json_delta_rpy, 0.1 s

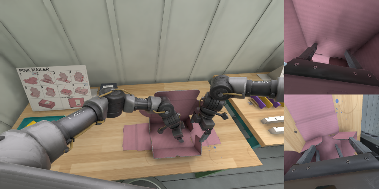R 438 -247 98, -20 2 -98, -96 -19 19, 110. L 446 -173 18, 8 -42 -90, 98 19 0, 90. Base. Head 8 49. Camera 126 13 714, 65 9 -76, 14 -99 0

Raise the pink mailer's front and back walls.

{"right": {"position": {"x": 4.4, "y": 0.7, "z": -0.2}, "rotation": {"roll": 0.3, "pitch": -0.1, "yaw": 0.2}, "grip": 0.76}}
